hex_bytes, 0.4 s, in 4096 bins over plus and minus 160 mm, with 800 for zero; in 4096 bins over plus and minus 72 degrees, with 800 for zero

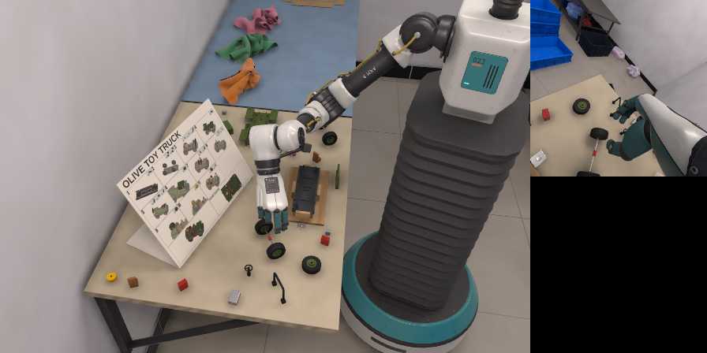R 27 953 811, 1 100 0, 16 0 -99, 38, tips 15 19 124, 24 72 125, 6 73 125, -10 40 67, -21 39 60. Base. Camera 1877, -1 70 72, 100 1 0

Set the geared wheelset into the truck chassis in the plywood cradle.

79187BA187FD7F66F7A358038087F97FD7F77FD8008087FA8017FD7F58047FD7FB800800800
